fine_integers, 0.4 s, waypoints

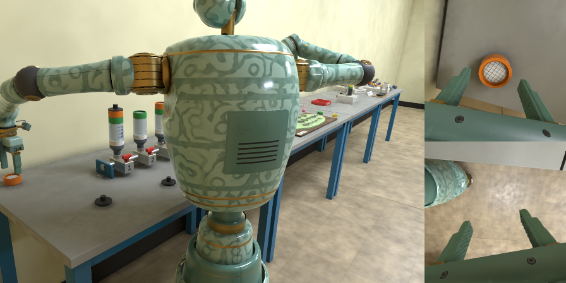R 318 -400 318, 0 0 -100, 74 -68 0, 73. L 430 649 61, 0 0 -100, -80 -59 0, 73. Base. Camera -839 431 542, 87 -38 -30, -38 -92 5
31786,-39966,31795,-28755,-12650,62,7313,42988,64874,6094,-28029,14147,4,7285,0,0,0

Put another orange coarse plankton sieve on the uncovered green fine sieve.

31793,-39981,31790,-28753,-12648,60,7313,42992,64891,2153,-28049,14159,25,7285,4,-4,0
